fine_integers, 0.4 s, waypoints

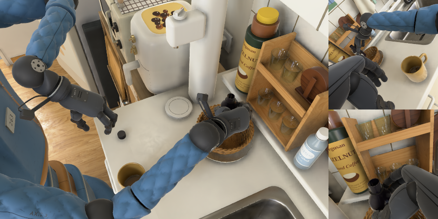R 723 -207 1013, 27 74 -62, 94 -34 0, 40, tips 16 17 124, 26 73 125, 6 74 125, -14 43 56. L 342 -146 1063, 0 0 -100, -90 43 0, 42, tips 16 -17 123, 26 -76 124, 6 -76 124, -13 -40 66. Camera 378 -612 1673, 20 58 -79, 92 -38 -5
72330,-20659,101320,-20081,-14047,-9680,3988,1605,1716,12350,2590,7301,12470,560,7406,12476,-1358,4300,5597,34164,-14612,106256,-16824,26507,46,4208,1640,-1738,12349,2619,-7597,12435,560,-7594,12442,-1312,-4032,6618

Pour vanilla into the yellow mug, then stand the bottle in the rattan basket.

72365,-20706,100793,-20085,-14054,-9688,2513,1962,5135,11348,2395,5451,11982,560,5628,11916,-1348,4304,5590,34168,-14604,106252,-16825,26508,46,4214,1655,-1702,12348,2628,-7585,12436,560,-7599,12437,-1320,-4031,6629
